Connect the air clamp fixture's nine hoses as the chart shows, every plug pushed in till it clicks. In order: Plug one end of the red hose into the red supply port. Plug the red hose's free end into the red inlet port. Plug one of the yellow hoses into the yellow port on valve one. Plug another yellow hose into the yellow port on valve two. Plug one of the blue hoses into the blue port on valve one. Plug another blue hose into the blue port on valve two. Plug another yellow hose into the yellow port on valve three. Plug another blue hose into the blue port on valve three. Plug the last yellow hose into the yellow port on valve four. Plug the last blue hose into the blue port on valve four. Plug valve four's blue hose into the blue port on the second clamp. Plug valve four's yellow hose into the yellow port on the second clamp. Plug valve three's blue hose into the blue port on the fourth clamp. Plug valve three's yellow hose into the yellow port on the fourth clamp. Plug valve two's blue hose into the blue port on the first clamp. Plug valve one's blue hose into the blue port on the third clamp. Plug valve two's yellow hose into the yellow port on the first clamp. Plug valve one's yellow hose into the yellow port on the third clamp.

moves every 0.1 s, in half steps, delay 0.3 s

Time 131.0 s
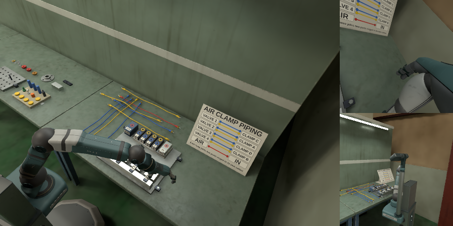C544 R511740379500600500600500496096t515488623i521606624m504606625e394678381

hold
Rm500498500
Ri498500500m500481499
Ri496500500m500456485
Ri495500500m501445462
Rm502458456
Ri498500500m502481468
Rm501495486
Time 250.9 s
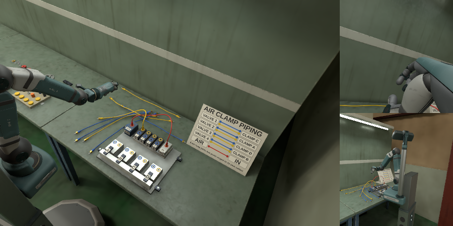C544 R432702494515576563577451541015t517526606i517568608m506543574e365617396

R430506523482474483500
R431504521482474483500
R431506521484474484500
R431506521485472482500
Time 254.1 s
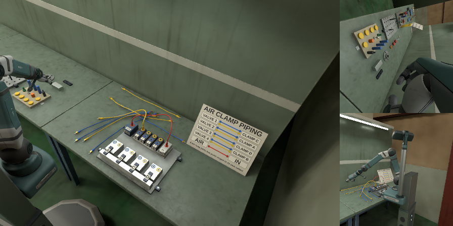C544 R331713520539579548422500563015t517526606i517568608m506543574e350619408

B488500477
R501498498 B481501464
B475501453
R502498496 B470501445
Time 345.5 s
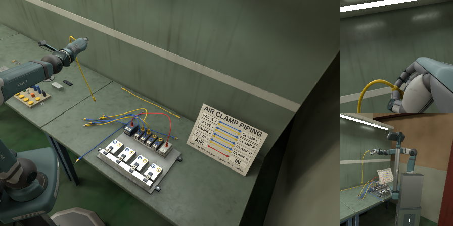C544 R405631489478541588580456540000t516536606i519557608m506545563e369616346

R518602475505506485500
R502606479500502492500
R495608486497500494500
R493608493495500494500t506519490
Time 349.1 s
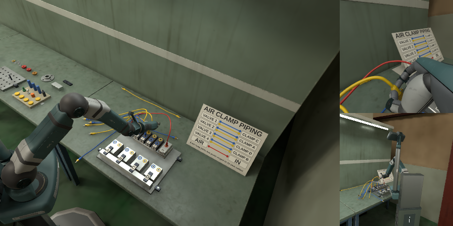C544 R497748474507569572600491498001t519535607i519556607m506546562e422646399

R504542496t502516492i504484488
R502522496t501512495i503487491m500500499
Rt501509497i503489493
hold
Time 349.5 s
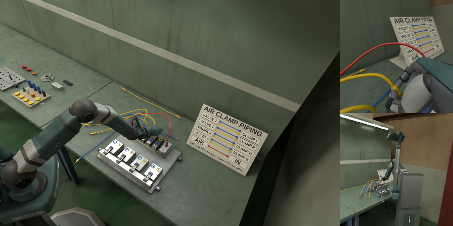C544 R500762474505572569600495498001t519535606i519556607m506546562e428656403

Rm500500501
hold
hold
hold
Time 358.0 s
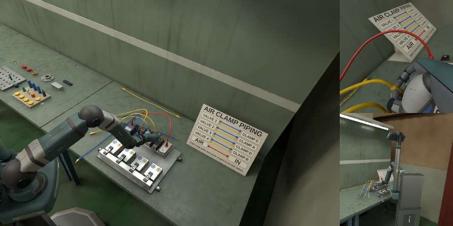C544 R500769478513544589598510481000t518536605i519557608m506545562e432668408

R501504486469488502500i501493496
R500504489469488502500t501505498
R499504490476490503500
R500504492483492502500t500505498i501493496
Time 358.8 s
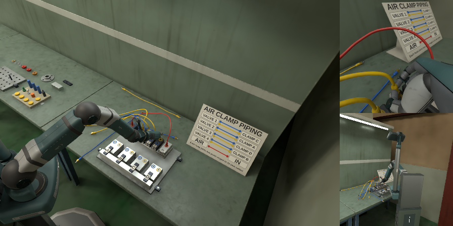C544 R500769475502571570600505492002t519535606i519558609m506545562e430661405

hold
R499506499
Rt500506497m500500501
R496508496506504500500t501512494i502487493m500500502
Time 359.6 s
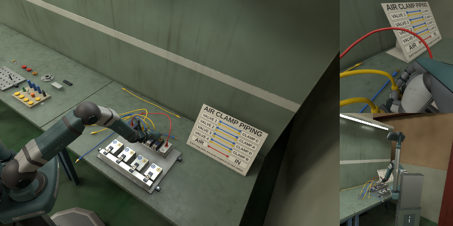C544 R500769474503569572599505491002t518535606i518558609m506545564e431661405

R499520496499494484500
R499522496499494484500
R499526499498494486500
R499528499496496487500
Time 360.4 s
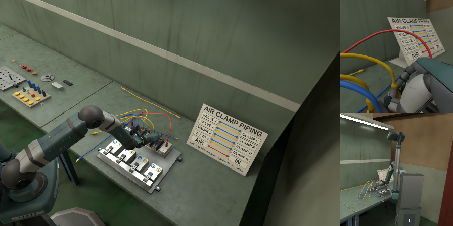C544 R500772474513565575599483497001t523535606i518557607m506545563e433668407

hold
Rt498516491i503484491
R497514497t499506497i501494497
R497508497t500499500i500501500
R497506497t500496501i499503500
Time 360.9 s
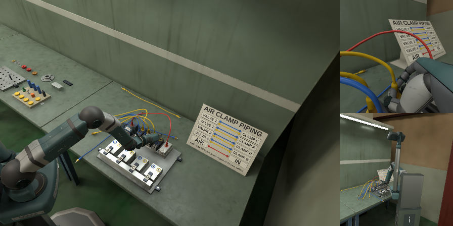C544 R500772474514564575598482497001t523535606i518558607m506545563e433669407

Rt500494501i499505500
Rt497491501i499509500m500499505
Rt496495501m500498507
Rt495497499i499504500m500498508
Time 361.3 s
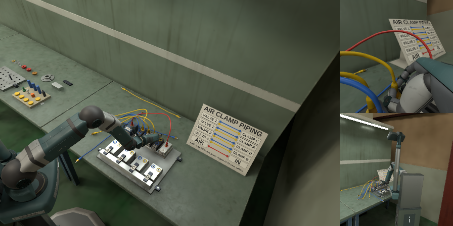C544 R500773474514565575598482497003t523534606i519559607m506545563e433668407

Rm500500506
Rt498500499m500501504
Ri500499500
R500500500t499500500
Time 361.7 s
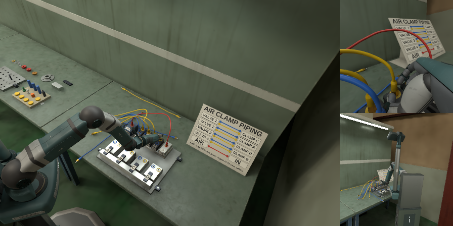C544 R500773474514565575598482497013t520527607i518567607m506543569e433668407

Rm500500501
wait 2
R498480489501502499500t499500500
R497458479
R497432479
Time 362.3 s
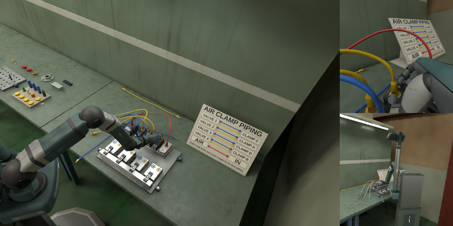C544 R500773474514565575598482497013t518527606i517567607m506543574e433668407

R496412484499500499500
R493402487494498497500
R489402488490496495500t500498500i500502500
R483422488482490492500
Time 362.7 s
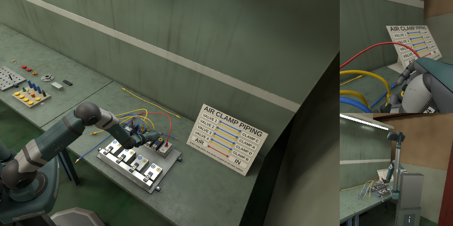C544 R499762470515565575598482496013t517527606i517567607m506543574e431661404

R479448489473486489500
R478466491471484489500
R478472491471482486500
R476476489471482486500
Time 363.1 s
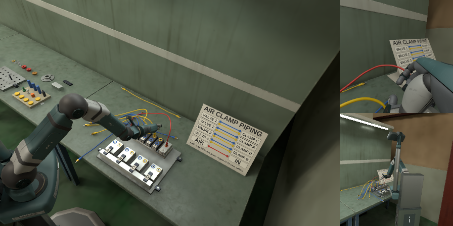C544 R497745467515570570597477501015t517526606i517568607m506543574e423644396

R478476491472482488500
R478476491472482488500
R478478491472480488500
R476478489471480489500
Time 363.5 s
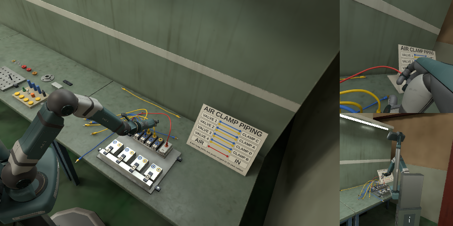C544 R492738463515583553593469521016t517525606i517569607m506543574e416637392

R476478489472480488500
R478478491473480489500
R478478491473478489500
R478478491473478489500
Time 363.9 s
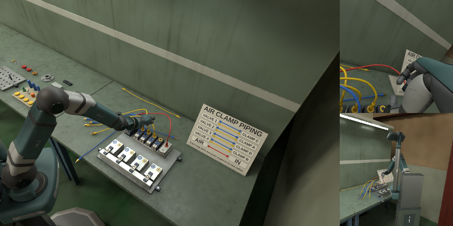C544 R487733460517592537585468542016t517525606i517569607m506543574e411631388

R476480489473478489500
R476480489475478488500
R478478491475476488500
R478478491473476489500
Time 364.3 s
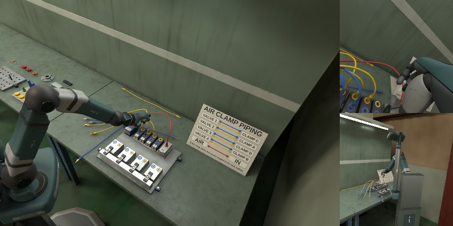C544 R482729457521596521574471561016t517525606i517569607m506543574e405627385

R476480489475476491500
R476480489476476489500
R476480489476476489500
R478482488476476489500
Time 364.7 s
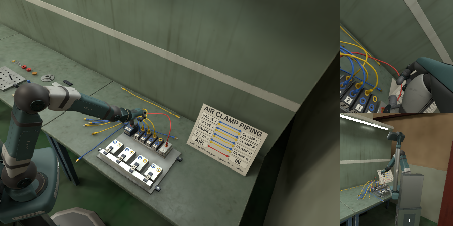C544 R477724454527596506559478578016t517525606i517569607m506543574e400623381

R478482488476476489500
R479482489479476489500
R481482491482478492500
R485488492486484494500
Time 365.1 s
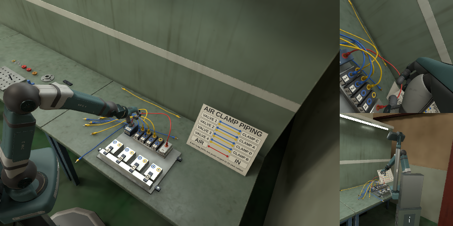C544 R473720451535593495541489590016t517525606i517569607m506543574e395621378

R490492495490488495500
hold
hold
R500500500
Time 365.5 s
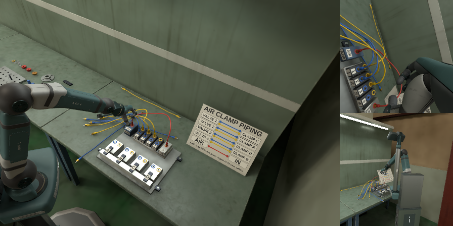C544 R469717449542590490527498596016t517525606i517569607m506543574e391619375

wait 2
B506500500
B516500500
B528500500
B539500500
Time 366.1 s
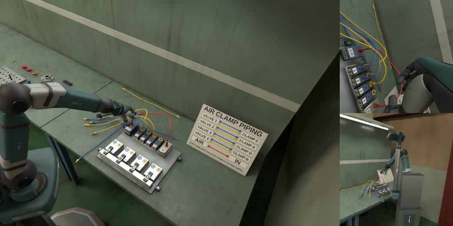C544 R469717449543590489526500597016t517525606i517569607m506543574e390619374

B548500500
B556500500
B561500500
B564500500
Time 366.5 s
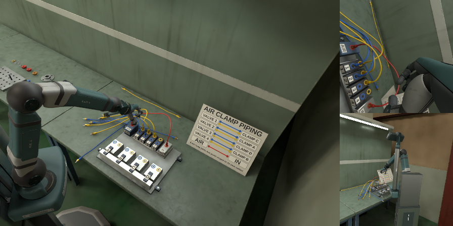C544 R479717452543590489526500597016t517525606i517569607m506543574e401619378

B565500500
B563500500
B559500500
B554500500
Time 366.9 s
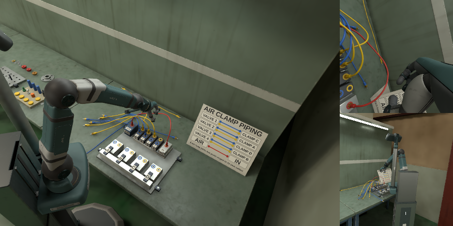C544 R504717460543590489526500597016t517525606i517569607m506543574e426619386

B547500500
B537500500
B526500500
B514500500
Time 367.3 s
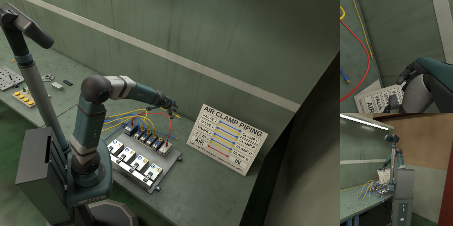C544 R529717468543590489526500597016t517525606i517569607m506543574e451619393

hold
hold
hold
hold
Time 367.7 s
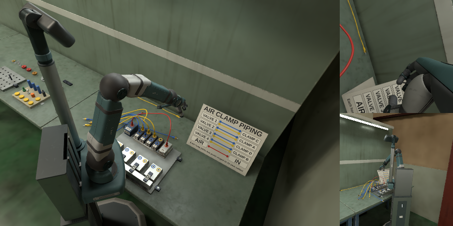C544 R541717472542590489526500597016t517525606i517569607m506543574e462619397

hold
hold
R501520501
R504544504
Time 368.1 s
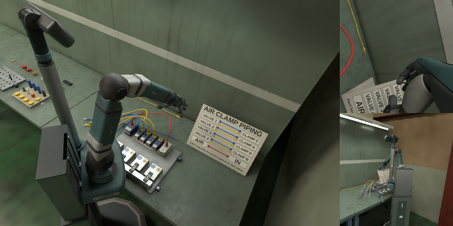C544 R541717472543590489526500597016t517525606i517569607m506543574e462619397

R504564507
R504578507
R505588509
R507594510
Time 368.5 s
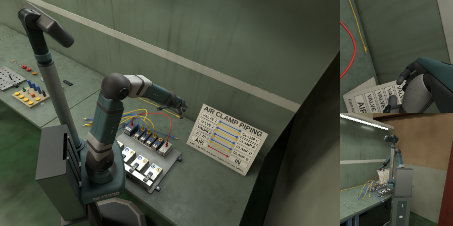C544 R541721472543590489526500597016t517525606i517569607m506543574e465620399

R507596510
R505594512500498500500
R499594514
R494594517500496500500
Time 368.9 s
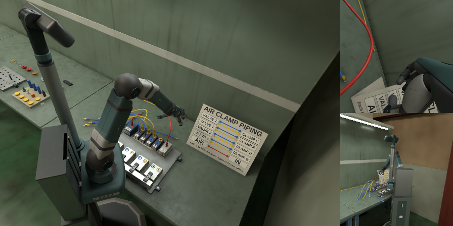C544 R542740474542590489526500597016t517525606i517569607m506543574e474626409

R484592521500494500500
R474586525501492499500
R467576526501492499500
R468564524500492500500
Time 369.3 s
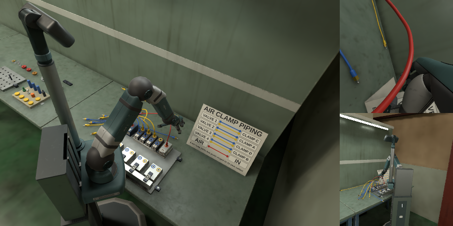C544 R543761477542590489524500597016t517525606i517569607m506543574e484637420

R472548520500492500500
R478534515
R487518509
hold
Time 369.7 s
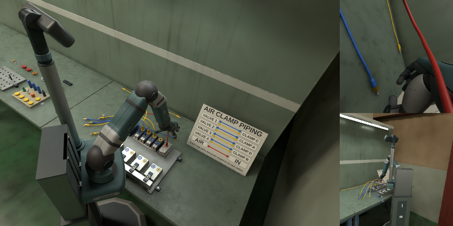C544 R537778483543590492518500598016t517525606i517569607m506543574e489649430

hold
hold
hold
hold
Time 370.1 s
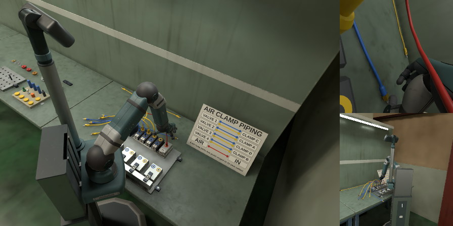C544 R534783485543590493516500599016t517525606i517569607m506543574e489652433

R503498497
hold
R501500499
hold
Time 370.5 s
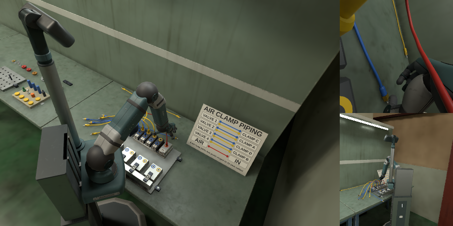C544 R534783485543590493516500599016t517525606i517569607m506543574e489652433

hold
R501500499
R503500500
hold
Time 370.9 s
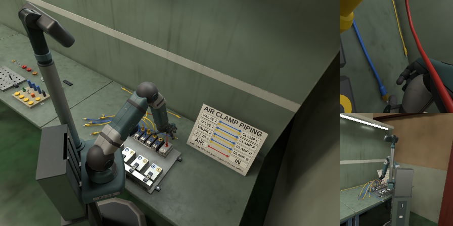C544 R534783485543590493516500599016t517525606i517569607m506543574e489652433

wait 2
R501514499500498497500
R501528499
R501534499
R501532499
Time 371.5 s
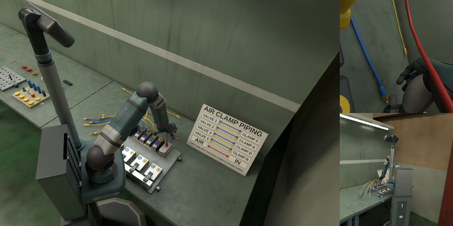C544 R534783485543590493516500599016t517525606i517569607m506543574e489652433

R500526500
R500520500
R500510500
Ri500500501
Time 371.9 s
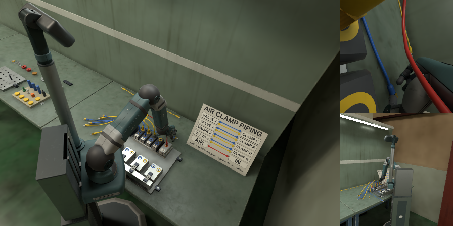C544 R535789485544590493516500599016t517525606i517569607m506543574e491657436

hold
R500504497
Rt501505500i500496501
hold
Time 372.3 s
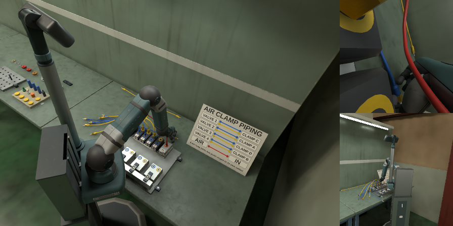C544 R535791485544590493516500599015t517525606i517568607m506543574e492659437

hold
Rt500502500i500495500
hold
Rt500501500i501495500
Rt500502500i500496501
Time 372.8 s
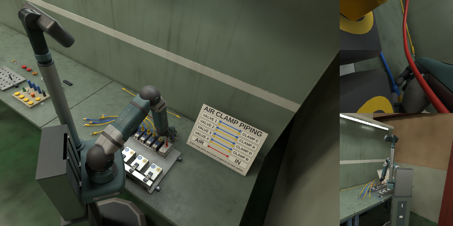C544 R535791485544589493516500599009t518530606i518565607m506543574e492659437

Rt500503500i500496501
Rt500503500i500496501
Rt500501501i500498501
Rt500501499i500499499m500500499
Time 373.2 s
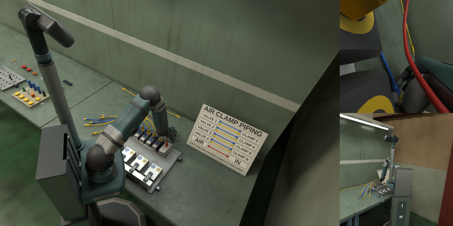C544 R535791485544590493516500599005t517531606i518560607m506543574e492659437

Rt501503498i501496498m500500497
Rt501506497i501494497
Ri501495498m500500497
Rt501506497i501494498m500500497
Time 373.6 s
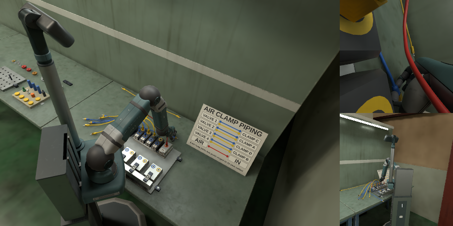C544 R535791485544590493516500599003t517533606i518559607m506543574e492659437

Rm500500497
Rm500500497
R500500497t501508497i501492497m500500497
R500480497t502515493i503486493m500500497
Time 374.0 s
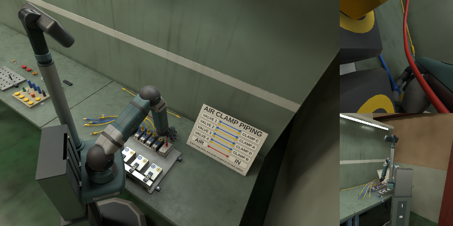C544 R535791485544590493516500599001t517534605i519558607m507544570e492659437

R501454499t503520488i504482488m500500497
R501430499t502517491i503485491m500500497
R504416499500502500500t502513493i503488493m500500497
R508406500t501510495i502490495m500501498
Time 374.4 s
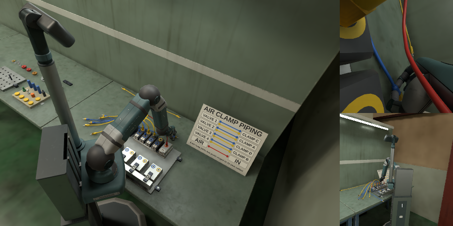C544 R535788485544590493516500599001t517535606i519557607m507544566e491658436

R511400503
R515398510t501511495
R520400525
R524404540t502510495
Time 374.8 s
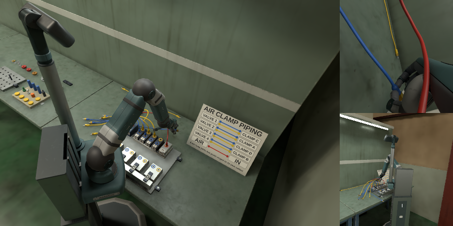C544 R536769485544590493516500599001t517535606i519557607m507544563e486645429

R525410550500498500500t502510495
R525412556500498500500
R525410556500498500500
R522408550503500500500
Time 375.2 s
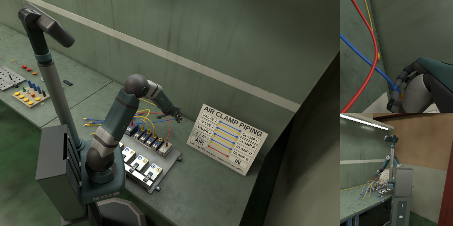C544 R539750490544590493516500599001t517535606i520557608m507545563e479634421

R518404546504502502500
R510398534508506503500
R505396520513510505500
R500394508517514506500
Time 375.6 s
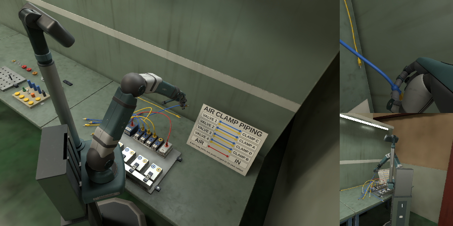C544 R545728503544590495515499599001t517535606i520557608m507545563e476632419

R496392501521518508500
R493392496521518508500
R495392494521518508500
R495392494521516511500
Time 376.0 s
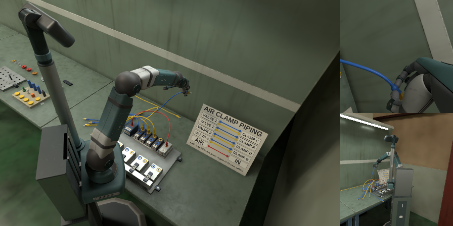C544 R546705507540592500524489597001t517535606i520557608m507545563e472628414

R493394496521516511500t502511495i501489494
R490392495522516509500t502513493i501487492
R489392497522514509500t502515492i502485491
R483394499521512511500t503517490i503484489
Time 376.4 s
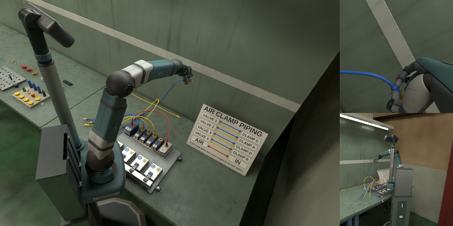C544 R544684506535593509536478591001t517535606i520557608m507545563e466622406

R474398502521510511500t504519489i502482488
R464402506521508511500t505520488i504481486
R456406511519504509500t504519489i504482487
R443412518517500509500t504515492i503485490m500501499
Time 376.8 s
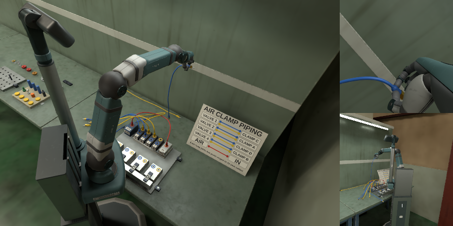C544 R541658506529593523548466580000t516536606i519557608m507545563e461619400

R433424524515496510500t503511495i502489493m500501498
R423436528514494509500t504509496i502490494m500501499
R414448534511490506500t503509496
R407460538508486506500m500500501
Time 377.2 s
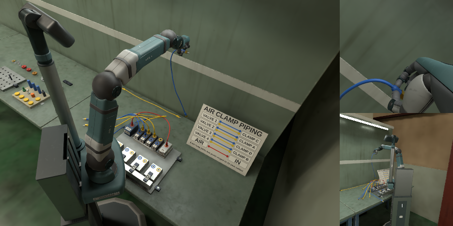C544 R530638510523591535553459574000t516536605i519557608m507545562e457618397

R402472539505484506500t503511494i501488492
R399482542504482504500t503513493i501486491
R398490543503480503500t504515491i501485489
R399496544501480501500t504517490i502483488
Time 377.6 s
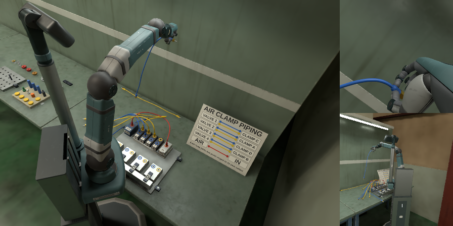C544 R514628516516589542550456575001t516535606i521557608m507546561e453617395

R398500546500480500500t505519489i504481486
R397502544500480500500t504520488
R395500543501480501500
R404500540501482501500
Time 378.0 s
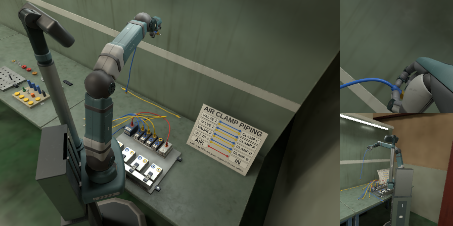C544 R490625526508589546538455581000t516536605i519557608m507546562e451617397

R414500537500484500500
R430500530500486500500
R448500521500490500500
R473500509
